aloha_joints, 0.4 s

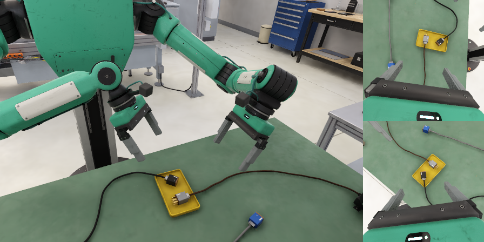R joints 63 20 -70 114 -130 84 38, 536 62 135, 36 37 -86, 72 -70 0, 110. L joints 53 36 -35 85 -100 100 -60, 659 245 137, -2 -47 -88, -100 6 -1, 110. Torso joints 663. Camera 1015 -116 546, -72 42 -55, 47 88 6
[0.917, 0.629, -0.603, 1.475, -1.745, 1.752, -1.046, 1.00, 1.098, 0.341, -1.226, 1.985, -2.277, 1.472, 0.666, 1.00, 0.663]

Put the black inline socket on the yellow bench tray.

done
